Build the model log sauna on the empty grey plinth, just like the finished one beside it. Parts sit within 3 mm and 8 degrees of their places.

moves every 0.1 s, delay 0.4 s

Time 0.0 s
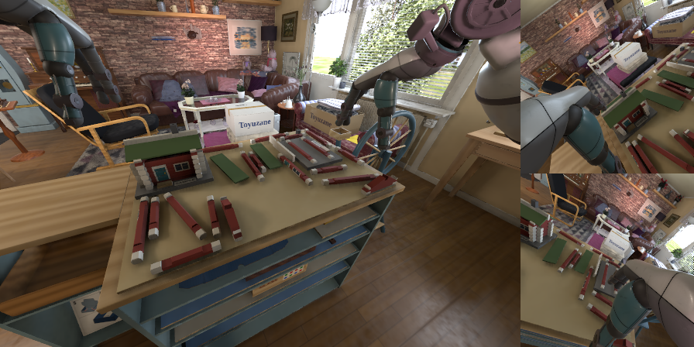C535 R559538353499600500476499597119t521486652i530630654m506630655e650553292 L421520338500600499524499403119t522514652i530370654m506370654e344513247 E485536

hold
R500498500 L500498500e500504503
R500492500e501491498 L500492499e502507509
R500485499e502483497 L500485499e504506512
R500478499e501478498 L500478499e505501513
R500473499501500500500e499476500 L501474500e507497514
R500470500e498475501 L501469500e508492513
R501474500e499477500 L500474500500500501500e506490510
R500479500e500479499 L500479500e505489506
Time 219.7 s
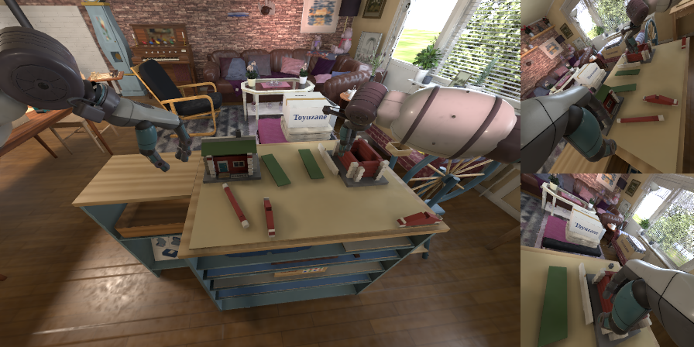C542 R577598397502600500543499590030t521532653i530583655m506584655e648544291 L442568342500600499442499418030t521468653i530417655m506417655e336537256 E494542

R453504482499467502500e497499504
R453506481499467502500e496501506
R453504482500467502500
R453504482500467501500
R453506482499467501500
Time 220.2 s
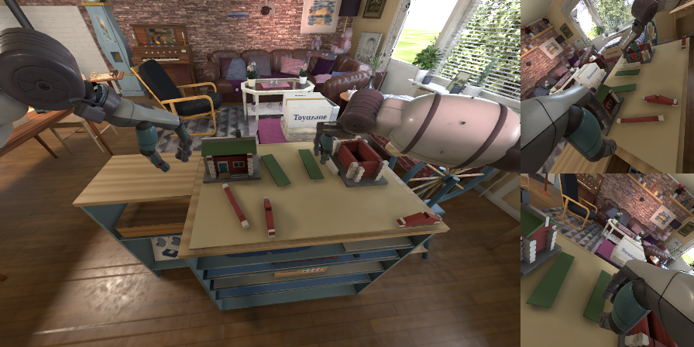C542 R556599389502600501492499600030t521532653i530583655m506584655e648545290 L442569343500600500442500418030t521468653i530417655m506417655e335537256 E494542

R453507482499467501500
R453507482499467501500e481505521
R453508482499467501500e477504524
R452508482499467501500
R453510482499467501500
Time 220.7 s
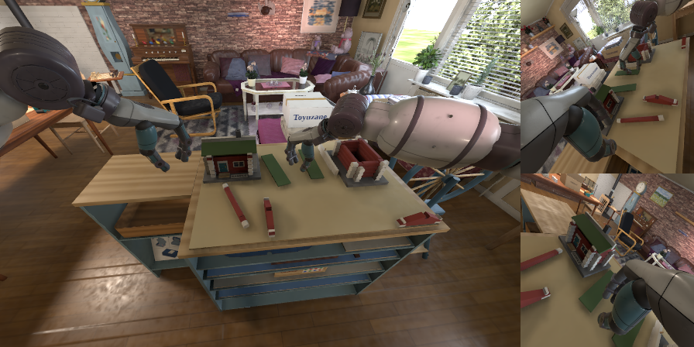C542 R529602378501600501434500575030t521532653i530583655m506584655e642547298 L442568343500600499442499418030t521468653i530417655m506417655e335537257 E494542

R452510482499467501500
R453511482499468500500e461514529
R453513482500468500500e456513530
R453516482500468500500e453515528
R455519482499469500500e451517526
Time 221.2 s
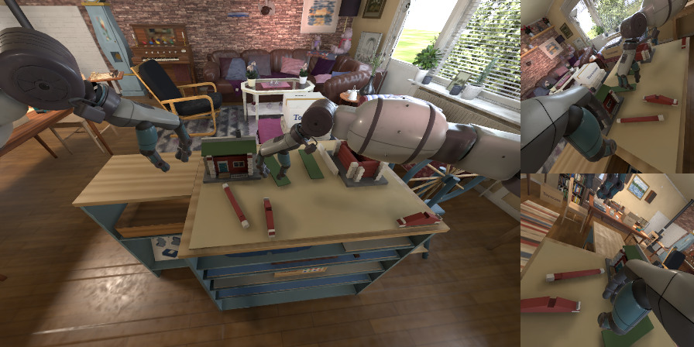C542 R508606370501600501405500531030t521532653i530583655m506584655e631550308 L442569343500600499442499418030t521468653i530417655m506417655e335537257 E494542

R462520485499473500500e455516521
R471522489500479500500e464515515
R482519493500487500500
R491515496500494500500
R498508499
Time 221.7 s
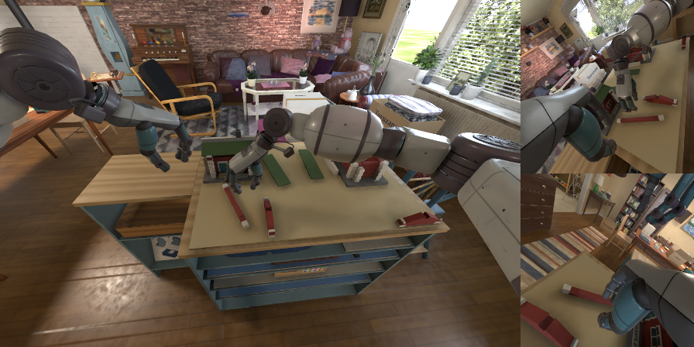C542 R481614360501600500405501470030t521532653i530583655m506584655e604560325 L442569343500600499442499418030t521468653i530417655m506417655e336537256 E494542

hold
hold
hold
R500503500
R500506500
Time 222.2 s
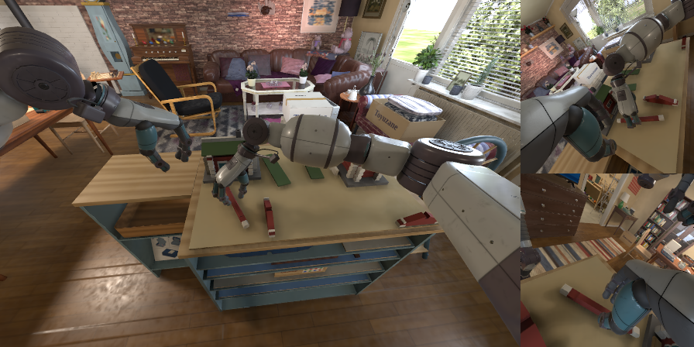C542 R475621357501600500411501455030t521532653i530583655m506584655e598564327 L442568343500600499442499418030t521468653i530417655m506417655e335537256 E494542

R500510500
R500512500
R500512500
R500510500
R500507500
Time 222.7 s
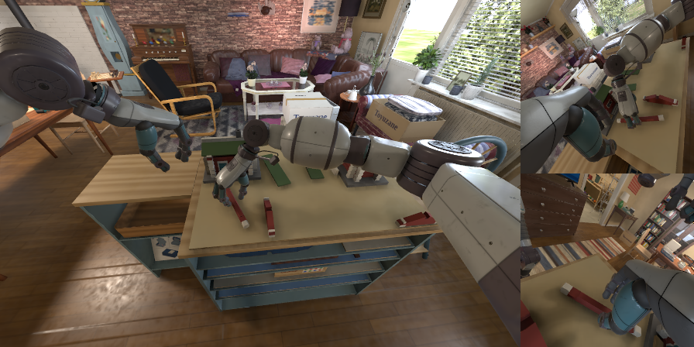C542 R475623357501600500411501455030t521532653i530583655m506584655e598564327 L442568343500600499442499418030t521468653i530417655m506417655e336537256 E494542

R500505500
hold
hold
hold
Rt500504500i500496500m500496500
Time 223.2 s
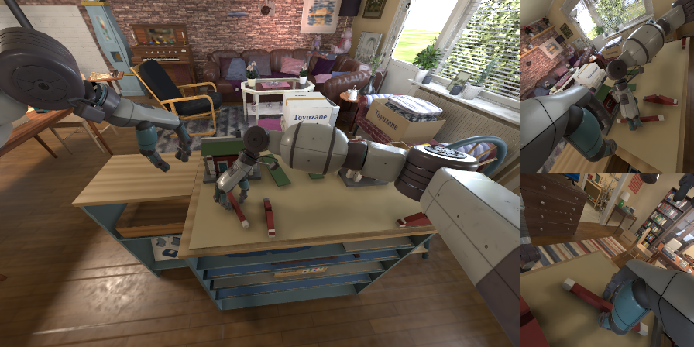C542 R475628357501600500411501455030t521532653i530583655m506584655e597567327 L442568343500600499442499418030t521468653i530417655m506417655e336537256 E494542

R499500500t500505500i500494500m500494500
Rt500505500i500494500m500494500
R499500499t500505500i500494500m500494500
Rt500504500i500494500m500494500
R500499500t500499500i500496500m500497500
Rt500507498i499496498m500498498
R500498500t501515496i499493497m500497498
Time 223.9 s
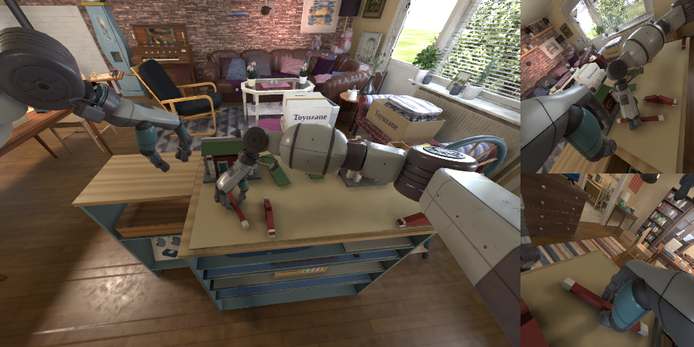C542 R474628357501600500411501455020t522537653i530578655m506578655e597567327 L442568343500600499442499418030t521468653i530417655m506417655e335537256 E494542

R500493500t502520494i499490496m501495497e501494501
R501487500e503491501
R507478500i500488496m500494497e508487500
R516472499500501500500e516486496
R531469499500502500500m500494498e529484490
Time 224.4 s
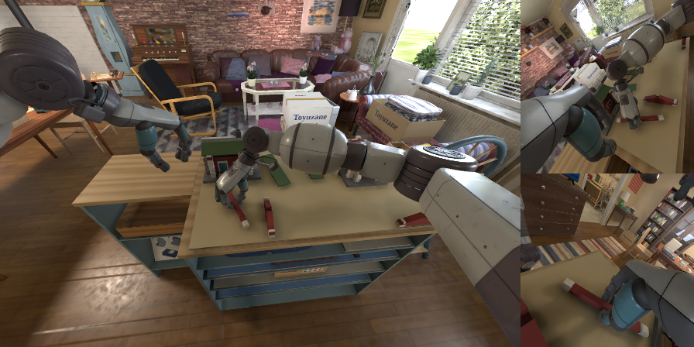C542 R474628357501600500411501455016t521538653i530574655m505575655e597567327 L442568343500600499442499418030t521468653i530417655m506417655e335537256 E494542

R544472499499503500500e539485484
R552476501499504500500e544487479
R554479503499504500500e543488476
R555483505500504500500e542488474
R555486506500504500500e540489473
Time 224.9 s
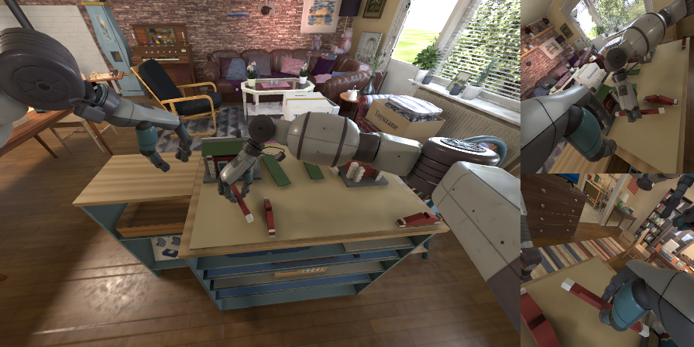C542 R481617357501600501410501456014t522540653i530574655m505575654e604561325 L442569343500600499442500418030t521468653i530417655m506417655e336537256 E494542

R555488509499505500500
R555488511499505500500
R555490514499505499500e529491475
R555491516500504499500e525491477
R554491519500504499500e521492479
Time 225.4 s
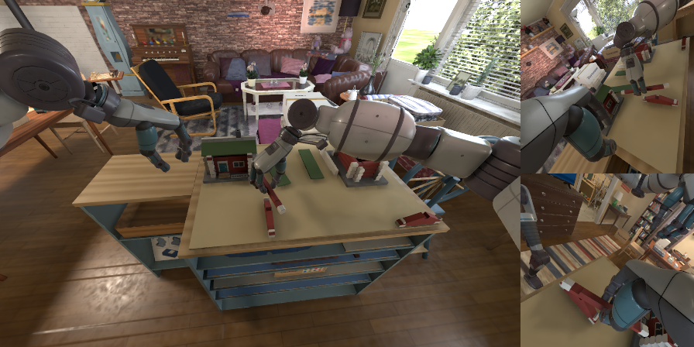C542 R508607358500600501407500463015t522540653i530574655m506575655e625555312 L442569343500600499442500418030t521468653i530417655m506417655e335537256 E494542

R553492521500505499500e518494481
R552493524500505499500e514494485
R551495526500505499500e510495489
R549495529500505500500e507497492
R549496531500505500500e504496496
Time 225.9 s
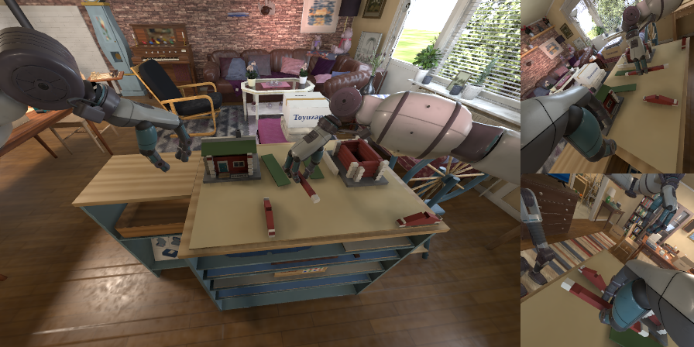C542 R537601365500600500404500470015t522540653i530574655m506575655e640551299 L442569343500600499442500418030t521468653i530417655m506417655e335537256 E494542

R547498532500504499500e500497501
R546497535500504499500e496497505
R544499537500504499500e492498509
R542501539500505499500e489498513
R540503540500505499500
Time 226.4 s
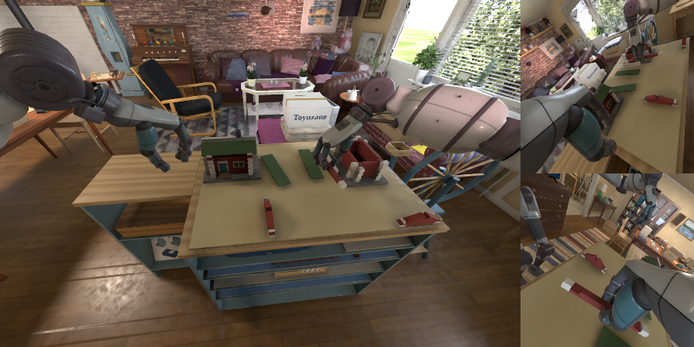C542 R563599378499600500402499479015t522540653i530574655m506575655e645549294 L442569343500600499442499418030t521468653i530417655m506417655e335537256 E494542

R538505540501504499500
R532505536501503499500
R525508530501503498500
R516509521
R509509513
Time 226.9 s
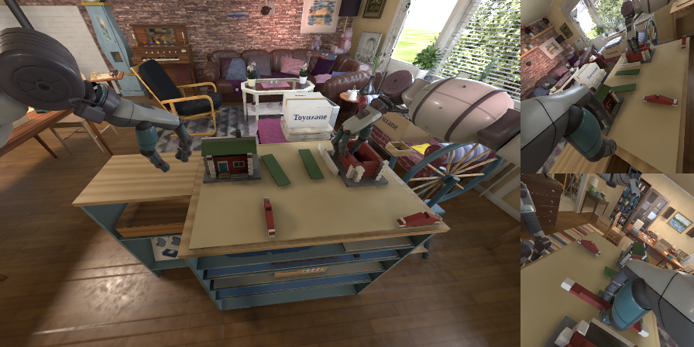C542 R586598397499600499401499487015t522540653i530574655m506575655e641548299 L442569343500600499442499418030t521468653i530417655m506417655e335537256 E494542

R503506506500501499500
hold
hold
hold
hold
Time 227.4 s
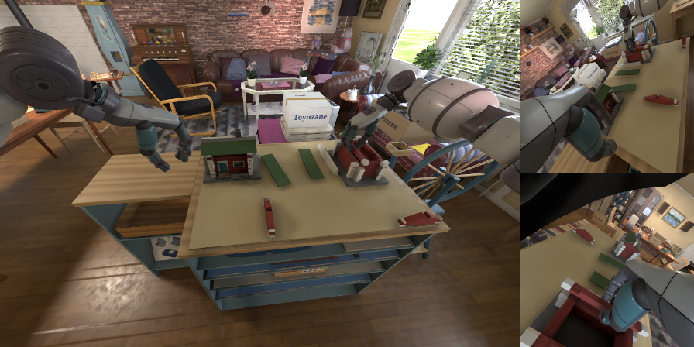C542 R598602410499600499400499491015t522540653i530574655m506575655e632550307 L442568343500600499442499418030t521468653i530417655m506417655e336537256 E494542

R500501500
R500502501
R500504501
R500505501500500499500
R500506500
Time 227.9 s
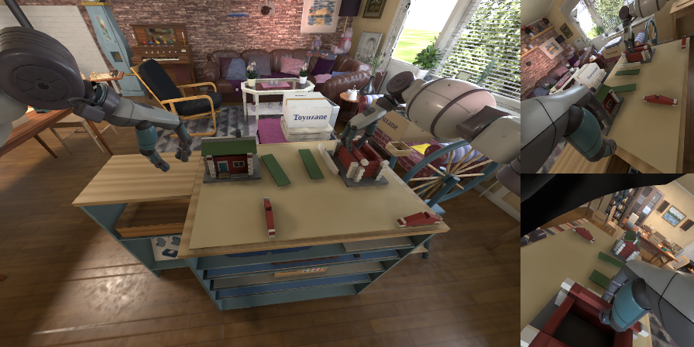C542 R598603410500600499400500492015t522540653i530574655m506575655e632550308 L442568343500600499442499418030t521468653i530417655m506417655e336537256 E494542

R500505500e500498500
R500506500
R500505500
R499505499
R500503500
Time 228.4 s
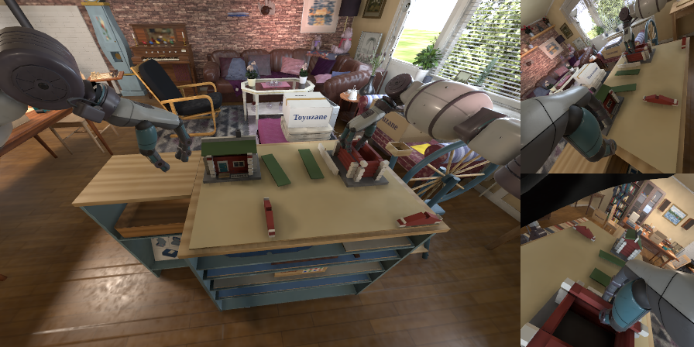C542 R598605410501600499400501492015t522540653i530574655m506575655e631550308 L442568343500600499442499418030t521468653i530417655m506417655e336537256 E494542

hold
hold
hold
Rt501513496i500491497m500495498
Rt500504499i500497499m500498499
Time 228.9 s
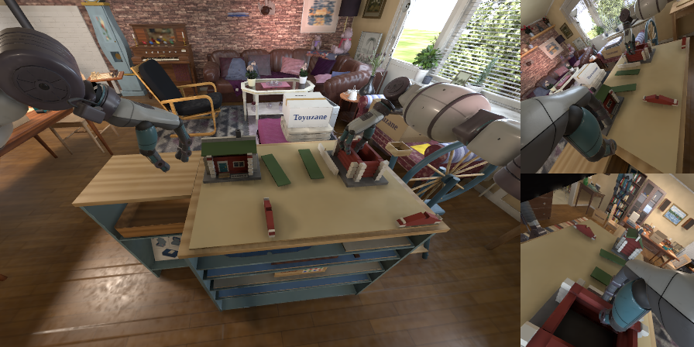C542 R598607411501600499400501492014t522540653i530574655m506575655e631551308 L442569343500600499442499418030t521468653i530417655m506417655e336537256 E494542

Rt500499500i500501500m500501500
hold
R501501500i500501500m500501500
Rt500499500i500501500m500501500
Rt500497500i500503500m500503500
Rt500493500i500508500m500508500
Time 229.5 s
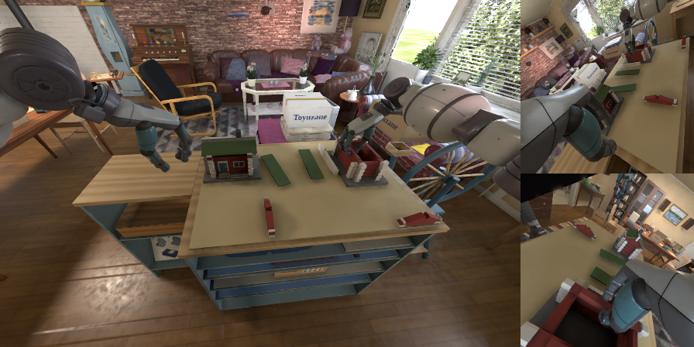C542 R598607411501600499400501492017t521538653i530576655m505576655e631551308 L442569343500600499442499418030t521468653i530417655m506417655e336537256 E494542

Rt500495500i500506500m500506500
Rt500498500
R500499500
R499494500
R500487499500501500500
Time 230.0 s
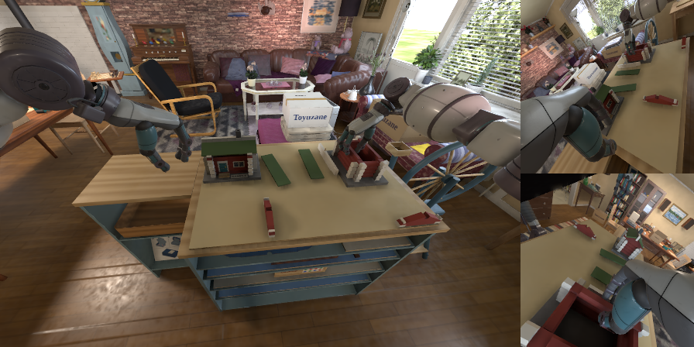C542 R598608410501600499400501492028t521533653i530582655m505582655e631551308 L442569343500600499442499418030t521468653i530417655m506417655e335537256 E494542

R504481491500506500500
R510479480500512500500
R518483466501520500500
R523488455501526501500e555491435
R526493448500530501500e555488423
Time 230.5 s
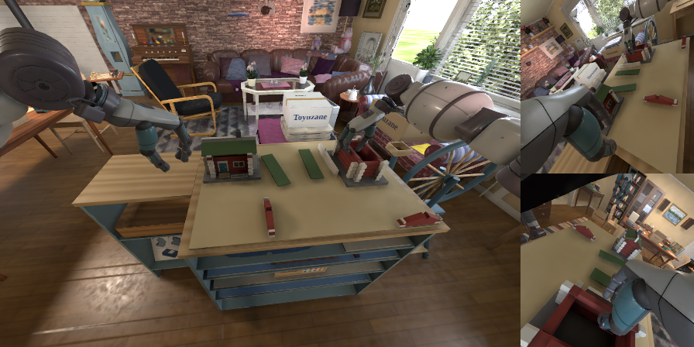C542 R598604410501600499400501493031t521532653i530583655m505584655e632550308 L442569343500600499442499418030t521468653i530417655m506417655e336537256 E494542

R525496446500531502500e548487421
R525500446500531502500
R526502447500532501500
R526504447500532501500
R526505446501531501500
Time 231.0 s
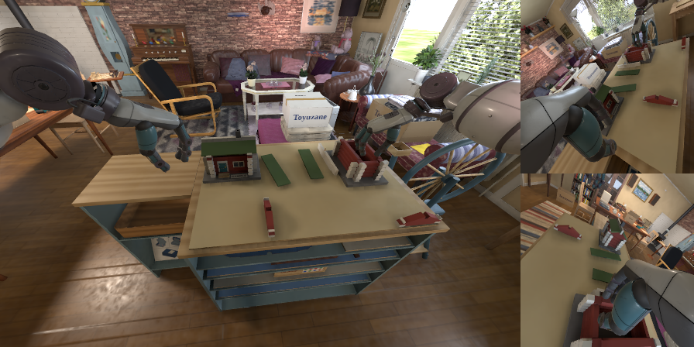C542 R609597388502600500408502538031t521532653i530584655m505584655e658544274 L442568343500600499442500418030t521468653i530417655m506417655e335537256 E494542

R526508447501531501500
R526510448500531501500
R524514449500530501500e503482433
R523517452500529500500e499484441
R519520459500524500500e497487454
